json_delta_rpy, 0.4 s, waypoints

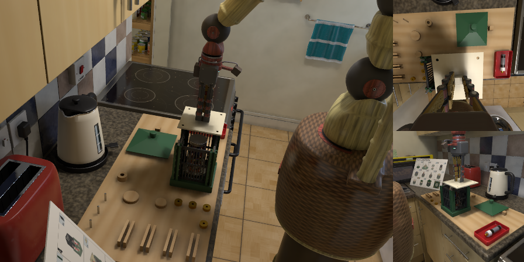R 474 91 1141, 1 0 -100, 26 -97 0, 21. Camera 115 1074 1738, 30 -79 -54, -90 -42 11

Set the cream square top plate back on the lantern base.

{"arm": {"position": {"x": -9.0, "y": 33.8, "z": 0.4}, "grip": 0.08}}
